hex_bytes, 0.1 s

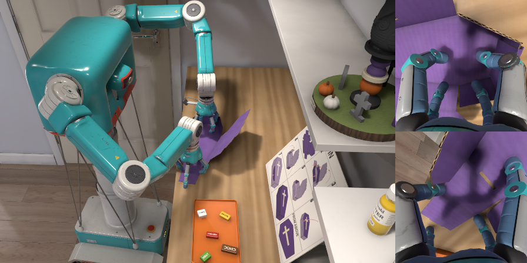R -19 991 903, 1 100 1, 97 -1 -25, 61, tips 0 -37 117, 78 0 121, 0 37 118, -80 0 120. L 40 955 1125, 1 100 0, -50 1 86, 62, tips 0 36 123, 33 0 122, 0 -39 123, -33 0 122. Base. Camera 998, 0 66 75, 100 -1 0

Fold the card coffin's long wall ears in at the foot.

800800800800800800A288008008008008008008008008008008008008007FB86580080080072D800800800800800800800800800800800800800800800
